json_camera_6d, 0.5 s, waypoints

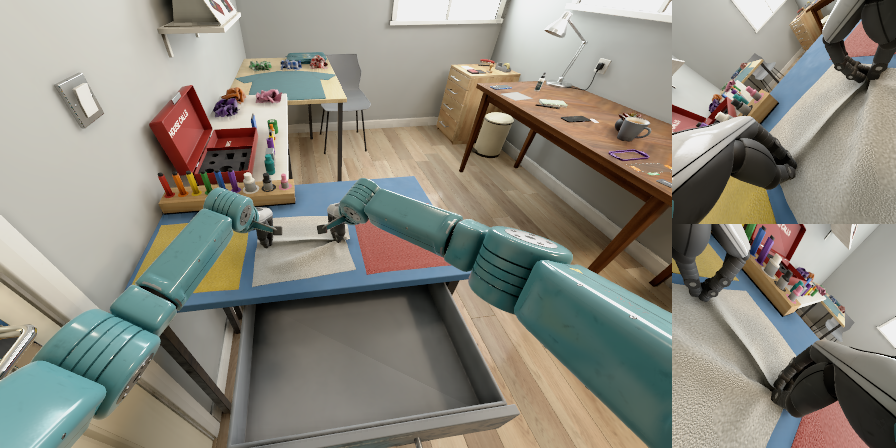R 5 36 748, 1 74 67, -31 -64 71, 0, tips 16 42 122, 21 56 124, 4 56 124. L -179 48 725, 0 74 67, -4 67 -74, 0, tips 13 -43 124, 21 -50 125, 4 -50 124. Base. Head -8 42. Camera 1392, 0 -74 -67
{"right": {"position": [0.005, 0.036, 0.748], "rotation": [-0.951, 0.212, -0.224, -0.309, -0.638, 0.705], "gripper": 0.000, "thumb": [0.016, 0.042, 0.122], "index": [0.021, 0.056, 0.124], "middle": [0.004, 0.056, 0.124]}, "left": {"position": [-0.179, 0.048, 0.725], "rotation": [0.999, 0.030, -0.029, -0.042, 0.669, -0.742], "gripper": 0.000, "thumb": [0.013, -0.043, 0.124], "index": [0.021, -0.050, 0.125], "middle": [0.004, -0.050, 0.124]}, "base": [0.000, 0.000, 0.000], "head": [-0.140, 0.735]}

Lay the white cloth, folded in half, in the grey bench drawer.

{"right": {"position": [0.006, 0.037, 0.749], "rotation": [-0.951, 0.212, -0.224, -0.308, -0.638, 0.706], "gripper": 0.000, "thumb": [0.017, 0.055, 0.117], "index": [0.020, 0.047, 0.121], "middle": [0.004, 0.053, 0.122]}, "left": {"position": [-0.178, 0.046, 0.725], "rotation": [0.999, 0.030, -0.029, -0.042, 0.669, -0.742], "gripper": 0.031, "thumb": [0.015, -0.024, 0.124], "index": [0.021, -0.069, 0.126], "middle": [0.004, -0.070, 0.126]}, "base": [0.000, 0.000, 0.000], "head": [-0.143, 0.734]}
